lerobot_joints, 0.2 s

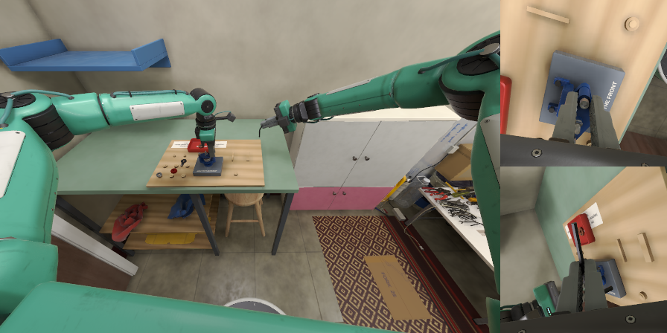R joints 117 11 -146 71 -141 -38 -15, 761 20 177, 21 84 -50, -11 -48 -87, 4. L joints 102 39 -106 90 99 -81 -28, 648 222 102, 0 0 -100, -98 -22 0, 15. Torso joints 581. Camera 138 10 536, 71 8 -70, 11 -99 0
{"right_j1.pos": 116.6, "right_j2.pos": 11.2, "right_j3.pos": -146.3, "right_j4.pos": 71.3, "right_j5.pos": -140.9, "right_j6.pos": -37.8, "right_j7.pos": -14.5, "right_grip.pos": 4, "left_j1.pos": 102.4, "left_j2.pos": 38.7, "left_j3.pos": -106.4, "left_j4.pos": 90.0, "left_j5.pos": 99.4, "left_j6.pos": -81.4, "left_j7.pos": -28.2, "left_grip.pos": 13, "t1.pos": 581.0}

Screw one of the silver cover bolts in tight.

{"right_j1.pos": 116.6, "right_j2.pos": 11.2, "right_j3.pos": -146.3, "right_j4.pos": 71.3, "right_j5.pos": -140.9, "right_j6.pos": -37.8, "right_j7.pos": -14.6, "right_grip.pos": 0, "left_j1.pos": 103.3, "left_j2.pos": 38.6, "left_j3.pos": -107.7, "left_j4.pos": 90.0, "left_j5.pos": 100.3, "left_j6.pos": -80.7, "left_j7.pos": 2.9, "left_grip.pos": 13, "t1.pos": 581.1}
